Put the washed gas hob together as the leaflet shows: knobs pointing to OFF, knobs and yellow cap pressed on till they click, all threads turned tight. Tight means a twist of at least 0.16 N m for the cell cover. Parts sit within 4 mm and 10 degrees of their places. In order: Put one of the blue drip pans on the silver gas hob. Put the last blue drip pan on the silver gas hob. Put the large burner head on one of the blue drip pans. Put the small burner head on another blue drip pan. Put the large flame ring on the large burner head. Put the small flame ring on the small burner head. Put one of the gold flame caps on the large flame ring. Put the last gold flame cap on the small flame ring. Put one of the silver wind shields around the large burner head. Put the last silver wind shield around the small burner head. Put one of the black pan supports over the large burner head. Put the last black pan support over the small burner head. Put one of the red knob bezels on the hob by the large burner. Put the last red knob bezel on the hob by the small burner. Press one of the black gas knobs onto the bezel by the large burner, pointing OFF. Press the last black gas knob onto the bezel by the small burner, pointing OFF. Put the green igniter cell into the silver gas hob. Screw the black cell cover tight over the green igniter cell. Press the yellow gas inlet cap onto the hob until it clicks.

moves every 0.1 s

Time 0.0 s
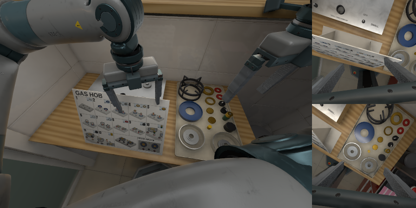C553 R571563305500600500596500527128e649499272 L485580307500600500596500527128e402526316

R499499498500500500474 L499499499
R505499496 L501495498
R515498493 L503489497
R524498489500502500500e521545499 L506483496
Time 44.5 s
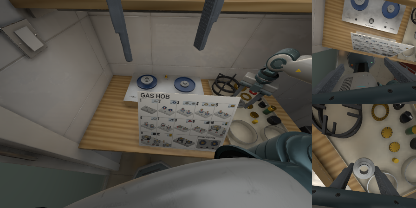C553 R619622343501600499572499430066e662550268 L505525299501600500596499527128e423479297

R443491544
R443492543
R443492543
R442492541
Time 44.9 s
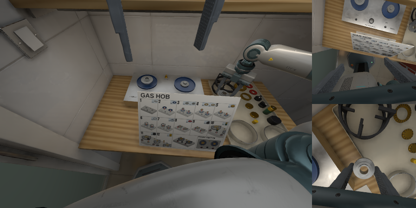C553 R601619358501600499572499430066e656550290 L505525299501600500596499527128e423479297

R441491540e469499565
R440491539e465497563
R440491539e462496561
R439492538e458498559
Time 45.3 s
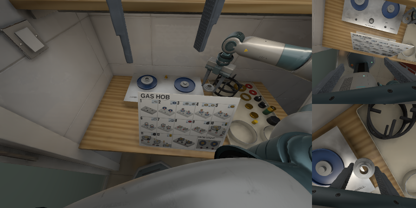C553 R582618371501600499572499430066e645550311 L505525299501600500596499527128e423479297

R439493537e456498555
R438495535e453498552 Le501501501
R440501532e452500547
R444507528e455503542
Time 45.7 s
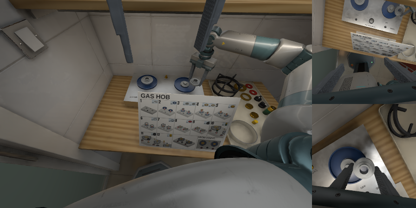C553 R563617382501600499572499430066e631549328 L506525299501600500596499527128e423479297

R455509522e462504532
R467508516
R480505508
hold
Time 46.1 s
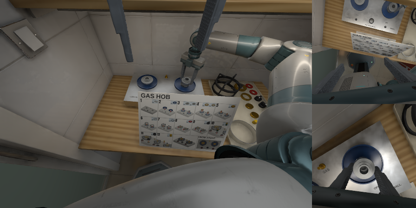C553 R552620387501600500572499430066e621550337 L506525298501600500596499527128e423479296

hold
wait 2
R499500499
R498503500
R498506499
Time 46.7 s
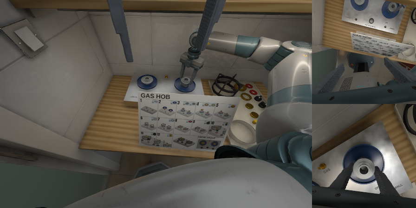C553 R552620388500600500572500430066e620550337 L506525298501600500596499527128e423479297

R499508499
R499509499
R499509499
R499506499
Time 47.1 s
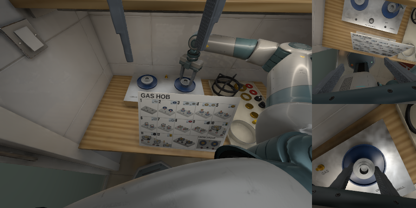C553 R552624388500600500572500430066e620552337 L506525298501600500596499527128e423479297

hold
hold
hold
R500500498500500500514
hold
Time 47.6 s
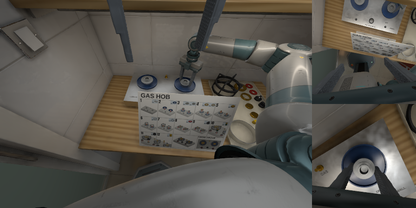C553 R552625388500600500572500430075e620552338 L506525298501600500596499527128e423479297

hold
hold
R499492499
R499482499
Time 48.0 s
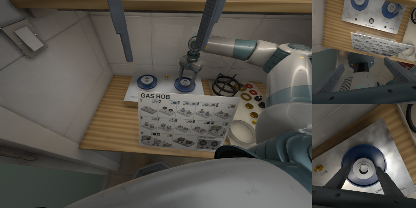C553 R552624388500600500572500430080e620552337 L506525298501600500596499527128e423479297

R506471500
R520465501500499500500
R538468502500498500500
R554477503500497500500
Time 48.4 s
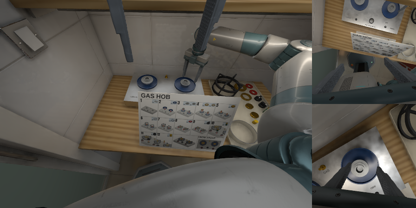C553 R559614389500600500573500431080e623549335 L506525298501600500596499527128e423479297

R563486504500496500518
R568492505500495500500
R569495505500495499500e528498472
R569497504500495499500e525498474
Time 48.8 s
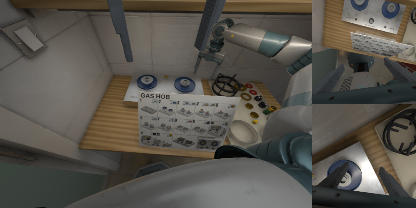C553 R581612391500600500576500435098e633548326 L506525298501600500596499527128e423479297

R569497504501495499500
R569498504500495499500
R570498505500496500500
R570499505500496500500
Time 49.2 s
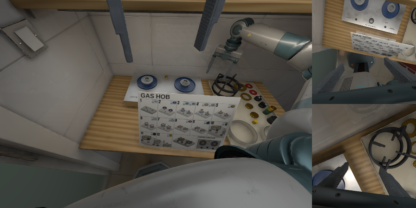C553 R603612393500600500579500439098e641548317 L506525299501600500596499527128e423479297

R570499504501496499500
R570499504501495499500
R570498504501495499500
R570498504500495499500
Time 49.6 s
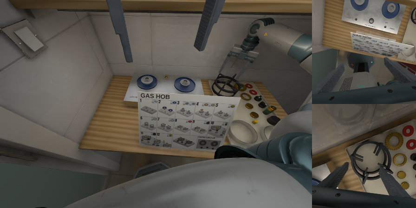C553 R626612394499600500583501444098e645549312 L505525299501600500596499527128e423479297

R569498505500495499500
R569499505500495499500
R569502505501496499500
R569506504501496499500e493499510 Le502501501
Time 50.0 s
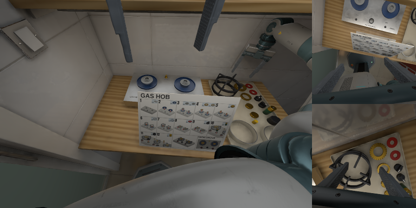C553 R649612396499600500586501448098e645549311 L505525299501600500596499527128e423479297

R561517504501496499500
R549532503
R533546502501498498500
R518555501
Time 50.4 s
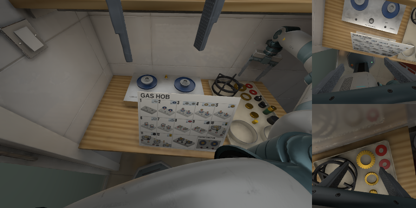C553 R664623397499600500587501451098e643551314 L505525299501600500596499527128e422479297

R507552500
R502542499
R500527499
hold
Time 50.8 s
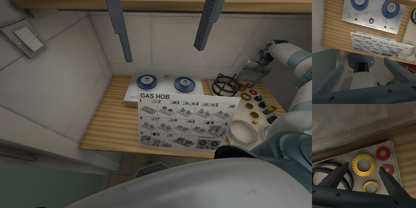C553 R665637397500600500587500451098e641556316 L505525298501600500596499527128e422479296

R499504499
hold
hold
hold
R499508498
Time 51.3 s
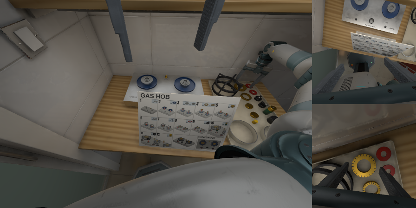C553 R665637398500600500587500451098e641557316 L505525299501600500596499527128e422479297

R499516498
R499519498
R499516499
R499509499
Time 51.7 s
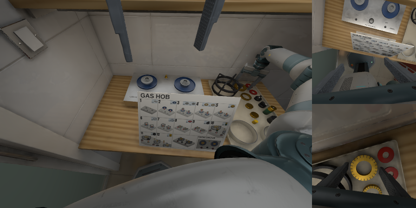C553 R665643398500600500587500451098e640559317 L505525299501600500596499527128e422479297

R499504498
R499500498500500500500
R499499499
R499499499500500500474
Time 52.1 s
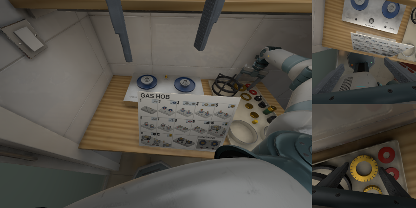C553 R665644398500600500587500451098e640560317 L505525299501600500596499527128e422479297

hold
hold
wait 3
R499492498
R499484498
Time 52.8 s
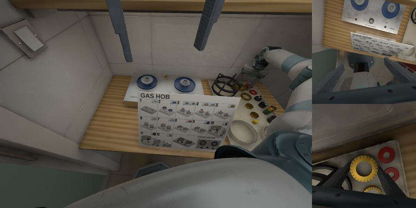C553 R665644397500600500587500451085e640560317 L505525299501600500596499527128e422479296

R499467499
R499450498
R498436498
R495429498
